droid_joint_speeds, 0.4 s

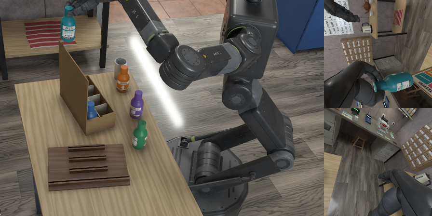R joints 118 19 -79 86 -102 96 -115, 517 -32 382, 0 0 -100, 100 0 0, 96, tips 15 -12 123, 21 106 124, 4 106 125, -13 107 122, -28 104 102. L joints 117 55 -89 99 79 -56 -36, 595 247 370, 71 33 -62, -38 92 6, 21, tips 15 -28 124, 24 -65 125, 6 -65 125, -10 -43 56, -22 -42 51. Torso joints 273. Base. Camera 238 1414 1117, 1 -73 -68, -98 -14 14

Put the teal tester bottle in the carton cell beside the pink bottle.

[0.00, 0.00, 0.00, 0.00, 0.00, 0.00, 0.00, 0.00, 0.000, 0.000, 0.000, 0.000, 0.000, 0.000, 0.000, 0.000, 0.000, 0.000, 0.000, 0.000, 0.000, 0.000, 0.000, -0.20, -0.11, -0.28, 0.49, -0.99, -0.29, 1.24, 0.93, 0.000, 0.000, 0.000, 0.000, 0.000, 0.000, 0.000, 0.000, 0.000, 0.000, 0.000, 0.000, 0.000, 0.000, 0.000, 0.001, 0.000, 0.000, 0.000]
